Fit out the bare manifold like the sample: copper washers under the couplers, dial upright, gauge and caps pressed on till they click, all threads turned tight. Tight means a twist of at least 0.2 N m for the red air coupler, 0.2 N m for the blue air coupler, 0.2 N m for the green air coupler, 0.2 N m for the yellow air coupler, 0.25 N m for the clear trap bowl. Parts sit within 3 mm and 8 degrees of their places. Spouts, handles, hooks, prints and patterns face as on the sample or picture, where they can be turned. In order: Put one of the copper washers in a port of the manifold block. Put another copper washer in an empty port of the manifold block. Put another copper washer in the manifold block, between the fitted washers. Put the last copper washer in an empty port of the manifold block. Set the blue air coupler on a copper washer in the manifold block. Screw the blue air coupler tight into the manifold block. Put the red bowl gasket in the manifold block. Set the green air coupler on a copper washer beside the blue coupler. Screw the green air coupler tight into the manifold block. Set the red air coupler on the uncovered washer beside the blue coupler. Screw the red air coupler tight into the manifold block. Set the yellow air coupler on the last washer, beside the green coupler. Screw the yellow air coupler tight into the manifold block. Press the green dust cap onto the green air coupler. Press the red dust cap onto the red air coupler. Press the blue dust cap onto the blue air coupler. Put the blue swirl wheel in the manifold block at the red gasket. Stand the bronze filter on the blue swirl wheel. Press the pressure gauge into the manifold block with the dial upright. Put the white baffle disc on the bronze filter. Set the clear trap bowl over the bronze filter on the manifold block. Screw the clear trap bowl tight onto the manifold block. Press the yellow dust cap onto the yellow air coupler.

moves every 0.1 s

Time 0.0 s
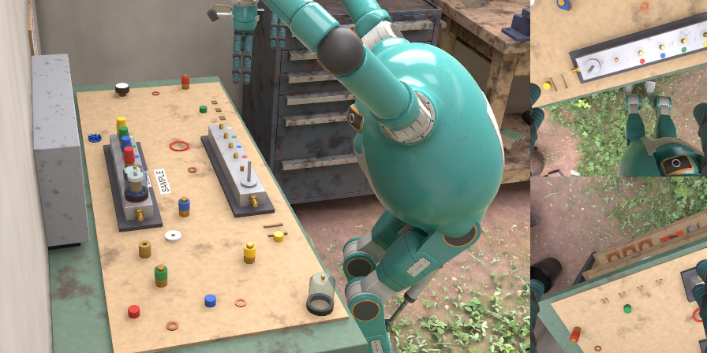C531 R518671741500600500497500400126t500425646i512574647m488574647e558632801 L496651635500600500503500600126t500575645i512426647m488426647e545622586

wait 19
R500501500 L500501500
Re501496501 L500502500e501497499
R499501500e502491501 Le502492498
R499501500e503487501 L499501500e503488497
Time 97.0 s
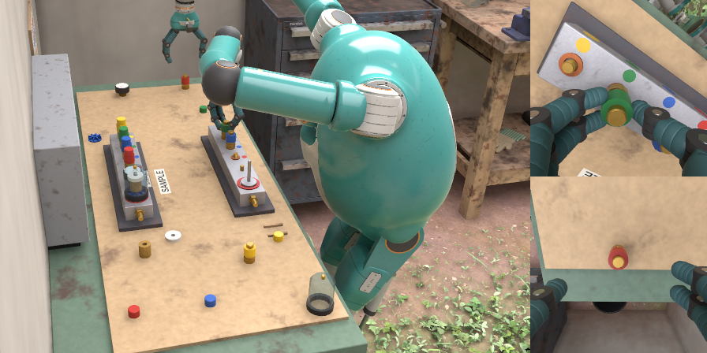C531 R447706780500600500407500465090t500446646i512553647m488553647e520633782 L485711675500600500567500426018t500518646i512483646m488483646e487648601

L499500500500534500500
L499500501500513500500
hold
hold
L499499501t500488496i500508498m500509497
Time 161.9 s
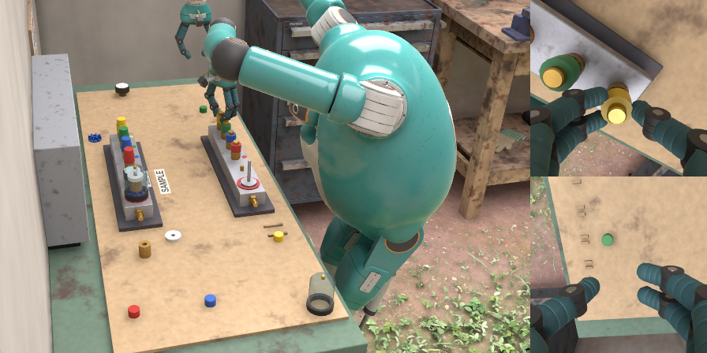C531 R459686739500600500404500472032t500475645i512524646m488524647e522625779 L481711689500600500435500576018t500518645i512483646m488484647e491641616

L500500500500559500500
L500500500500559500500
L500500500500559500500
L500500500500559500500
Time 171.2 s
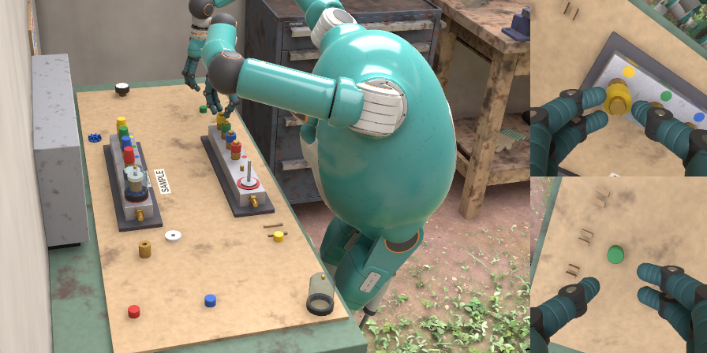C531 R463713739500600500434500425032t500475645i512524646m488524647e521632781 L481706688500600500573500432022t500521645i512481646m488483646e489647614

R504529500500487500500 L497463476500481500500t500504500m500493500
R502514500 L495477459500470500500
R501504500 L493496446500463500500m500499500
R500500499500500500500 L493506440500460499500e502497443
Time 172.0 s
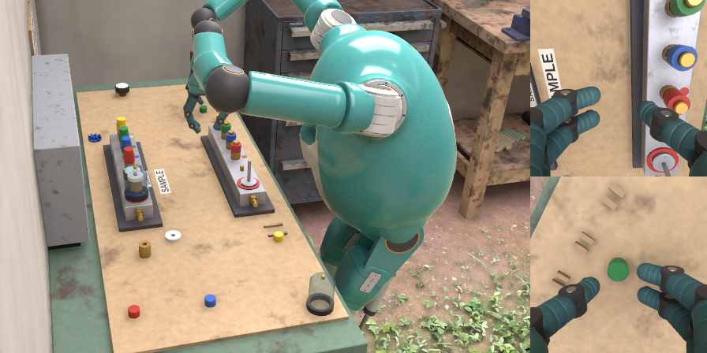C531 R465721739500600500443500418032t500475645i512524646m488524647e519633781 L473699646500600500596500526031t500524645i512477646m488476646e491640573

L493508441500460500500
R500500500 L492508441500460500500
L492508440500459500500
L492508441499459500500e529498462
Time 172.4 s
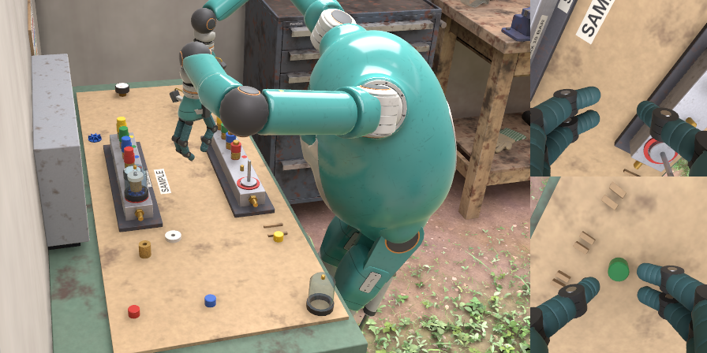C531 R465721739500600500443500418032t500475645i512524646m488524647e519633781 L469703620500600501564500577031t500524645i512477646m488476646e501642552

L492507441499460500500e529497467
L493507441500460500500e530500469
L493509441500460500500e529503472
L492507441500460500500e527501477
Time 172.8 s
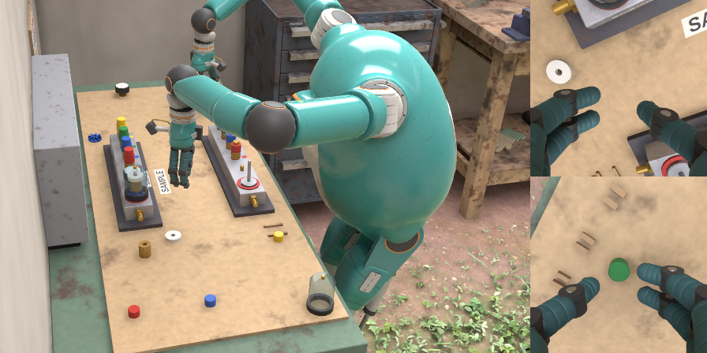C531 R465721739500600500443500418032t500475645i512524646m488524647e519633781 L464706595500600500509500600031t500524645i512477646m488476646e513642538

L492508440500460500500e526501480
L492508441500460500500
L492507442500460500500
L493509441499460500500
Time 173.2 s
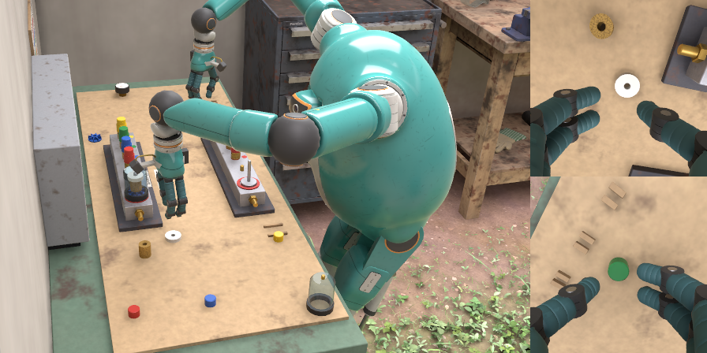C531 R465721739500600500443500418032t500475645i512524646m488524647e519633781 L460710569500600501450499586031t500524645i512477646m488476646e523643530

L492508441499460500500
L492507441500460500500
L492507441500460500500
L492508441499460500500
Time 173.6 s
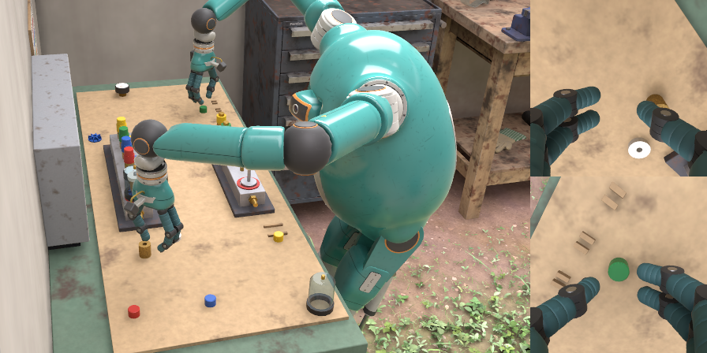C531 R465721739500600500443500418032t500475645i512524646m488524647e519633781 L455713543500600501409500542031t500524645i512477646m488476646e528645526

L492508441499461500500e496504501
L492509443500462500500
L492509447500464501500
L495513461499474500500
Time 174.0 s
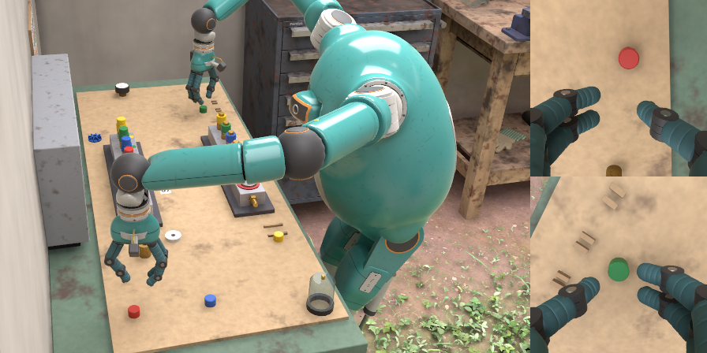C531 R465721739500600500443500418032t500475645i512524646m488524647e519633781 L451717518500600501401500485031t500524645i512477646m488476646e524649528

L497514477499485500500
L498510490
hold
hold
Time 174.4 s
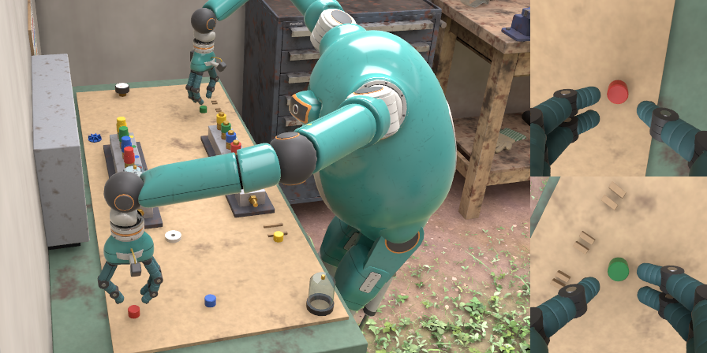C531 R465721739500600500443500418032t500475645i512524646m488524647e519633781 L450721512500600500404500472031t500525645i512477646m488476646e522652529

hold
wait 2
L499500500
hold
hold
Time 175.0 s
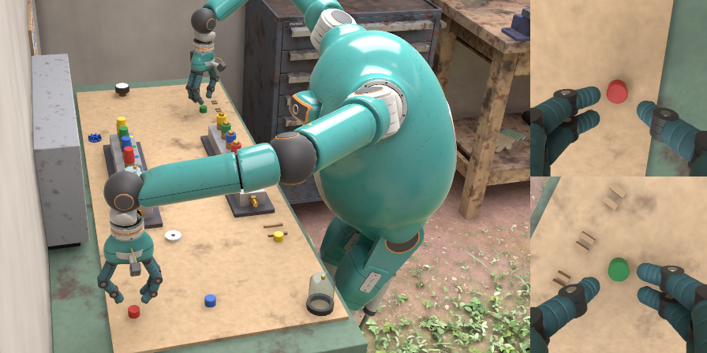C531 R465721739500600500443500418032t500475645i512524646m488524647e519633781 L449721512500600500404500472031t500525645i512477646m488476646e521652529

L500501500
hold
hold
R500509501
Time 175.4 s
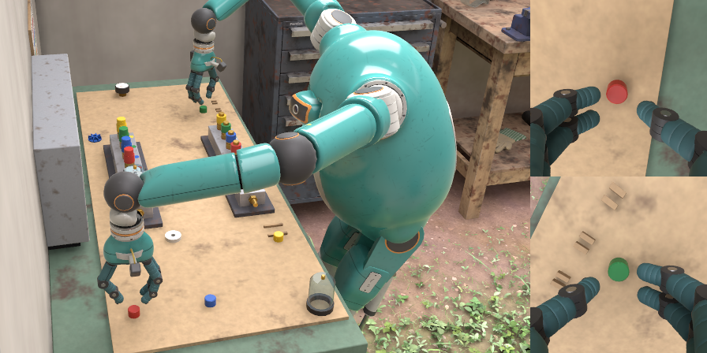C531 R465722739500600500443500418032t500475645i512524646m488524647e519633781 L449721512500600500404500472031t500525645i512477646m488476646e521652529

R500518501
R500520501
R500515500
R500508500
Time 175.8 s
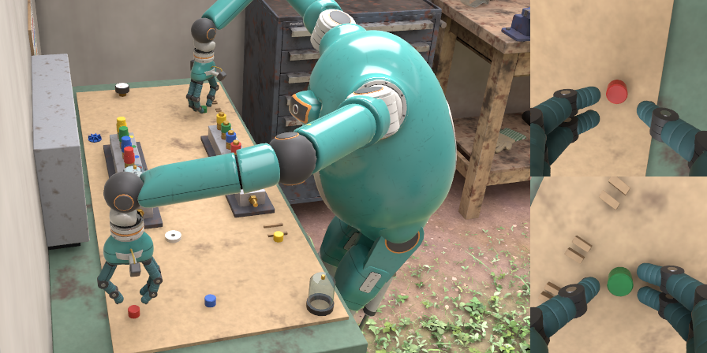C531 R465729739500600500443500418032t500475645i512524646m488524647e517635780 L449722512500600500404500472031t500525645i512477646m488476646e521652529

hold
hold
R500500500t500504500i500497500m500496500
Rt500505500i500496500m500495500
Rt500505500i500496500m500495500
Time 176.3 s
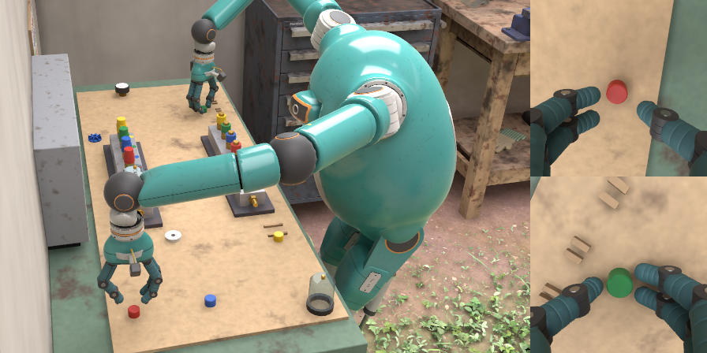C531 R465729739500600500443500418025t500479645i512521646m488520647e516635780 L449721512500600500404500472031t500525645i512477646m488476646e521652529

Rt500505500i500496500m500495500
Rt500505500i500496500m500495500
Rt500505500i500496500m500495500
Rt500505500i500496500m500495500
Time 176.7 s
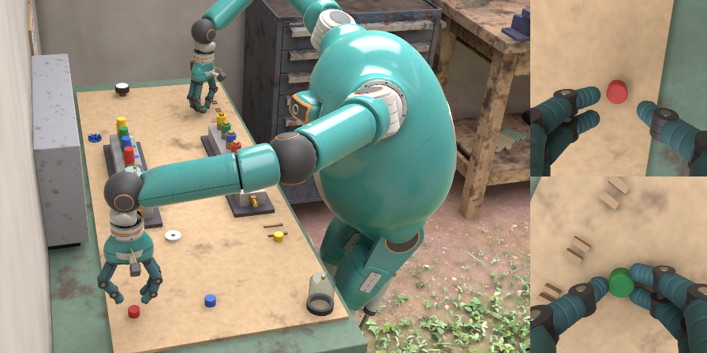C531 R465729739500600500443500418016t500483646i512517646m488516647e516635780 L449721512500600500404500472031t500525645i512477646m488476646e521652529

Rt500499500i500496501m500500499
Rt500503499i500499500m500498499
Rt500506497i500497498m500495498
Rt500510497i500496498m500493498
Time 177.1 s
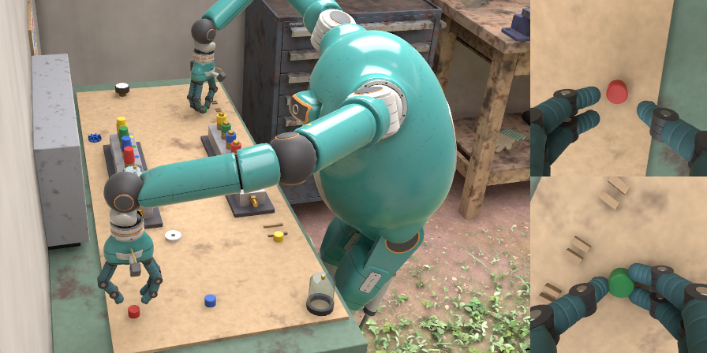C531 R465729739500600500443500418015t500484645i512516646m488516647e516635780 L449722512500600500404500472031t500525645i512477646m488476646e521652529

Rt500507497i500497498m500494498
Rt500506498
Ri500496499
hold
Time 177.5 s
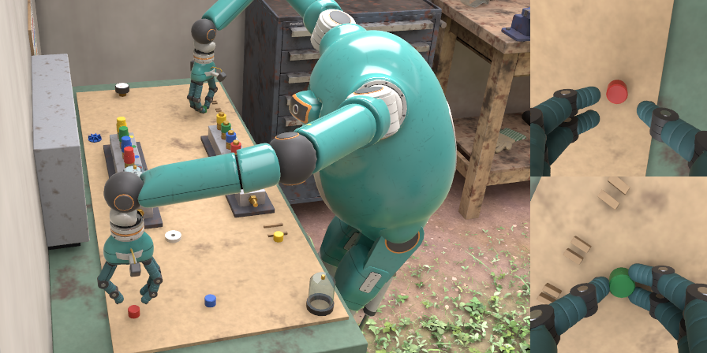C531 R465729739500600500443500418014t500485645i512516646m488516647e516635780 L449722512500600500404500472031t500525645i512477646m488476646e521652529

hold
R500492500
R501482498
R505472487500504500500
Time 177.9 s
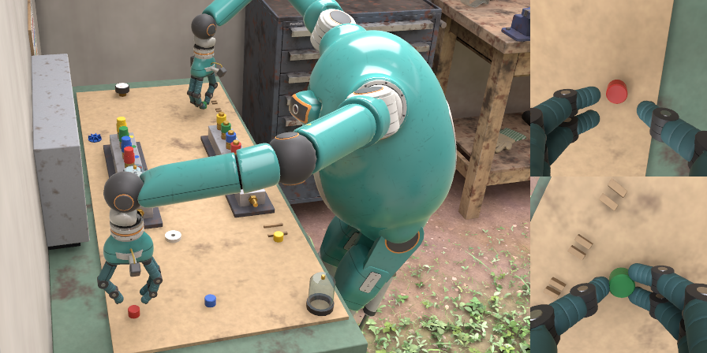C531 R465724738500600500443500418014t500485645i512516646m488516647e518634781 L449721512500600500404500472031t500525645i512477646m488476646e521652529

R510467476500508500500e503487497
R513467464500512500500
R516471456500515500500
R519476452500516499500
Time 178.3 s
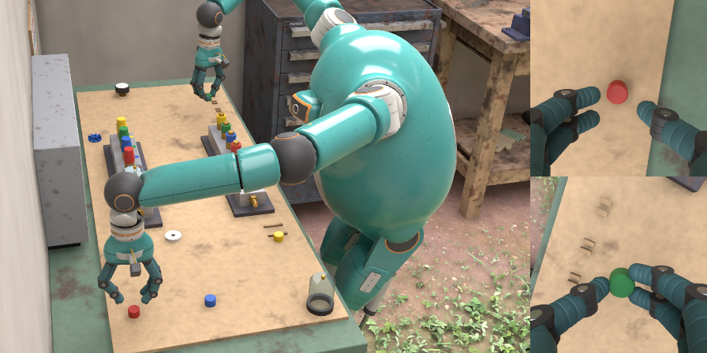C531 R470711721500600500428500431014t500485645i512516646m488516647e516629778 L450722512500600500404500472031t500525645i512477646m488476646e521652529

R519478450500517500500t500506498i500495498
R519481449500517500500m500494498e479479472 L500499500
R520483449500517500500e478478466
R520484448499517500500i500496499m500495499e479479463
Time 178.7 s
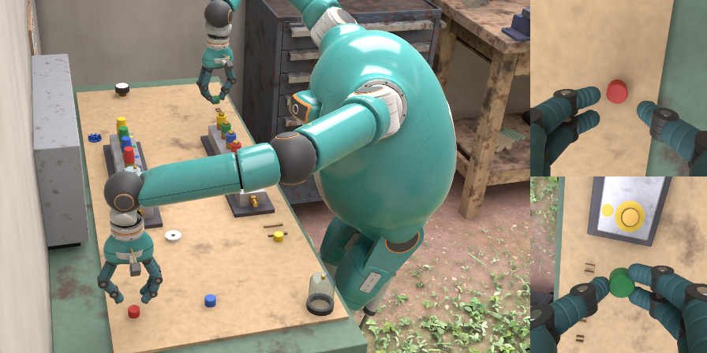C531 R478702699499600501413500451014t500484645i512516646m488516647e506620766 L450722512500600500404500472031t500525645i512477646m488476646e521652529

R520487449499517500500e480481461
R518490452499516500500e482483460
R516496458499513499500e485486460
R512504469499508499500
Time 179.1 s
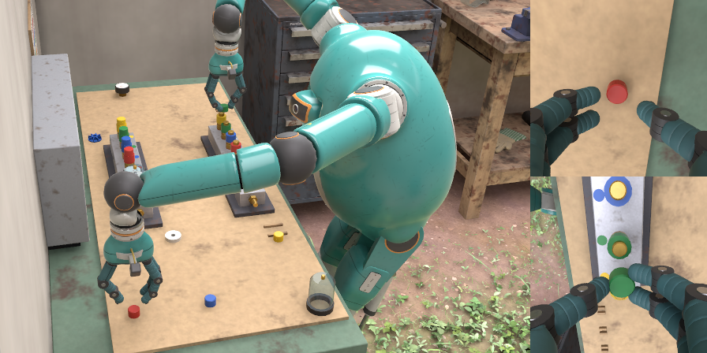C531 R485699679500600500405500470014t500484645i512516646m488516647e498612749 L450722512500600500404500472031t500525645i512477646m488476646e521651529

R507510481500504500500
R503508492
hold
R500500500
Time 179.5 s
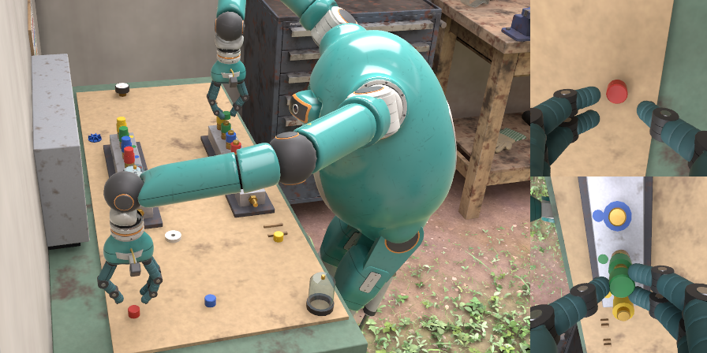C531 R486702675500600501404500472014t500484645i512516646m488516647e494612743 L449721512500600500404500472031t500525645i512477646m488476646e521652529

hold
R499501500
R499505501
R500509501
R500511500
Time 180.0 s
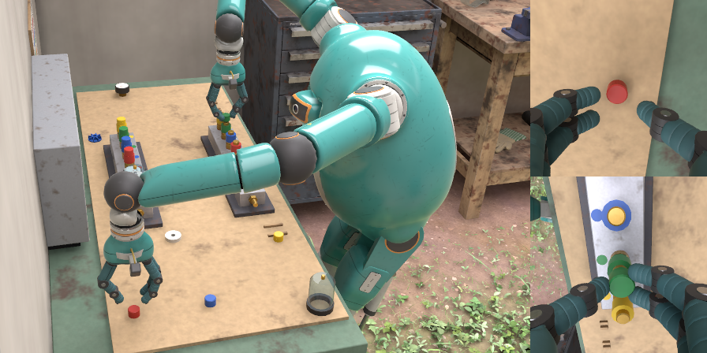C531 R486704675500600500404500472014t500484645i512516646m488516647e494613742 L450721512500600500404500472031t500525645i512477646m488476646e521652529

R500509500
R500505500
hold
hold
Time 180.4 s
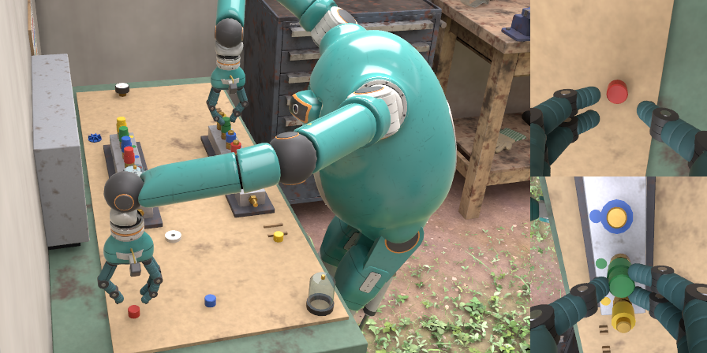C531 R486706675500600500404500472014t500484645i512516646m488516647e493614742 L450721512500600500404500472031t500525645i512477646m488476646e521652529

Rt500508497i500494498m500492497
R500501500t500518492i500486494m500485494
R500503500t500527485i500479490m500477489
R500506500t500529483i500478489m500476488
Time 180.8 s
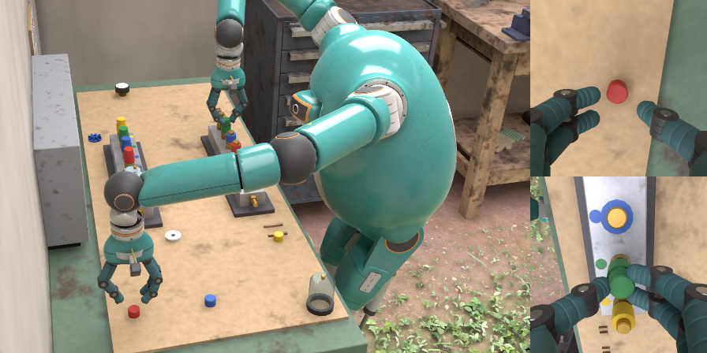C531 R486707675500600500404500472011t500486645i512514645m488514646e493614742 L450721512500600500404500472031t500525645i512477646m488476646e521651529

R500508500t500530482i500477489m500475488
R500510500t500533479i500474487m500473486
R499512500t500536475i500472485m500470484
R499514500t500538473i500471485m500469483
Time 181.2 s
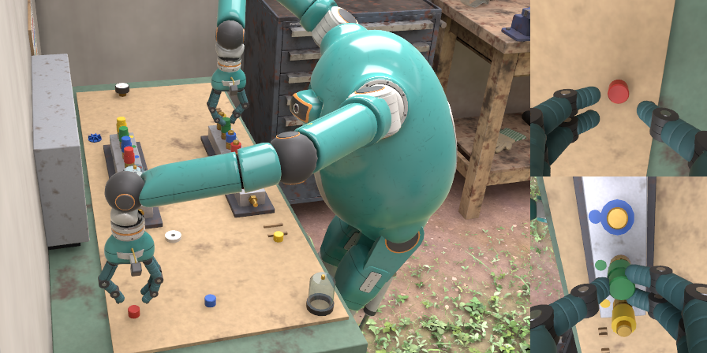C531 R486708675499600500404499471010t500486644i512514644m488513645e492615741 L450721512500600500404500472031t500525645i512477646m488476646e521652529

hold
Rt500538474
hold
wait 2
R499509500
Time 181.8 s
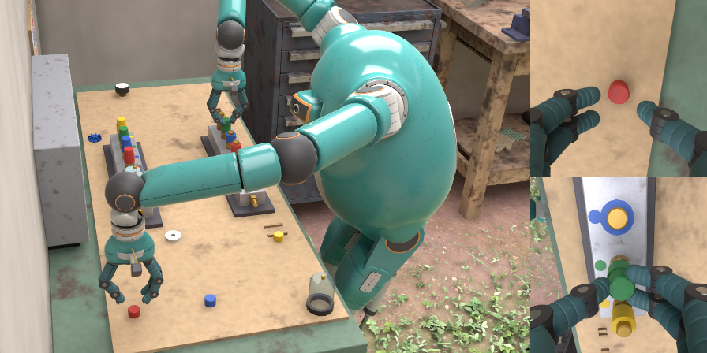C531 R486708675499600500404499471010t500486644i512514644m488513645e492615741 L450722512500600500404500472031t500525645i512477646m488476646e521652529

R499505500
R499501500
R499498500
R499498500
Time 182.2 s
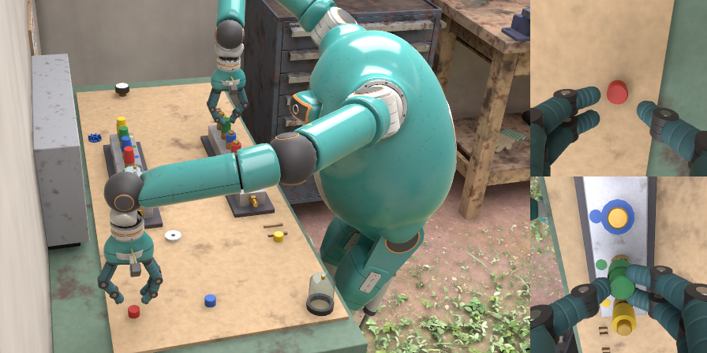C531 R486707675500600500404500471010t500486644i512514645m488514645e492615742 L450721512500600500404500472031t500525645i512477646m488476646e521652529

R499498500
hold
hold
Rt500530482i500477489m500476488 L500511500
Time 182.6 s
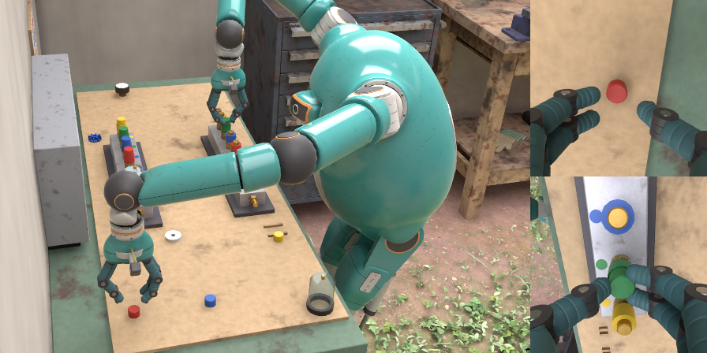C531 R486707675500600500404500471010t500486644i512514645m488514645e492615742 L449721512500600500404500472031t500524645i512477646m488476646e522651529

Rt500511495i500492497m500491497 L500520500500499500500
Rt500499500i500501500m500501500 L500521500
R499497501 L500516500t500497500i500504500m500504500
R496491506t500499500i500501500m500501500e506496508 L500510501t500496500
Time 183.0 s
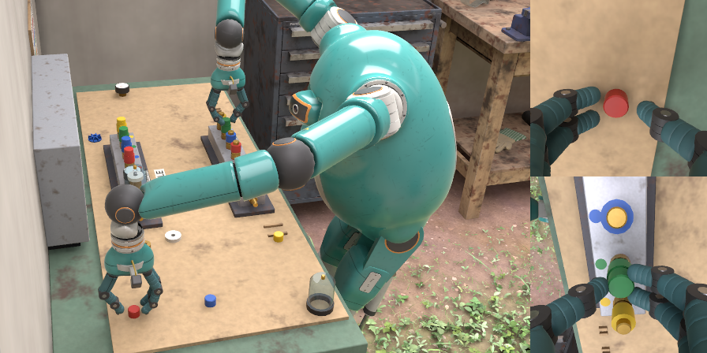C531 R486707675500600500404500472015t500483645i512516645m488515646e492615742 L449729512500600500404500471030t500524645i512477646m488477646e521655529

R492485513t500499500i500502500m500502500e511494517 Li500505500m500504500
R486481523t500493500i500508500m500509500e514499527 Lt500496500i500505500m500504500
R481479531t500488501i500511501m500513501e518501533 Lt500496500i500505500m500504500
R477480538t500489501i500510501e521504537 Li500505500m500504500
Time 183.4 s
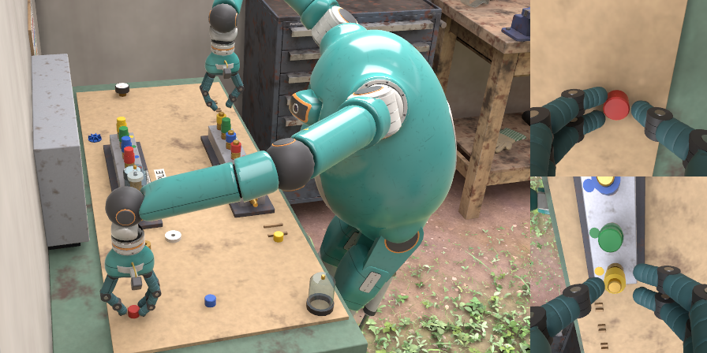C531 R480698685500600500404500472028t500477645i512522646m488522646e499614752 L449729512500600500404500471019t500519645i512483646m488482646e521655530

R474479542i500507501e522507536 Lt500496500i500505500m500504500
R473479543500500500500t500496500m500503500e521509532 Lt500501500i500499500m500504500
R472480543m500502500e519508526 Li500499500m500505500
R473483542 Lt500497499i500503499m500501499
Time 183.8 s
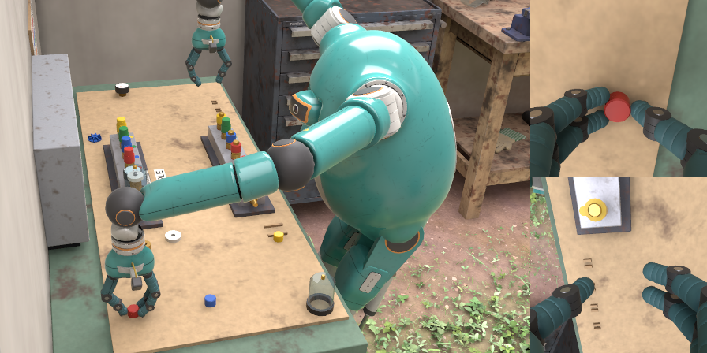C531 R469689704500600500404500472042t500470645i512529647m488529647e509617766 L449729512500600500404500471018t500519645i512484647m488485647e521655529

R475486540 Lt500492498i500506499m500502499
R481493531 Lt500494499i500504499m500500499
R487500520 Lm500502499
R493502509 Li500504498m500504498
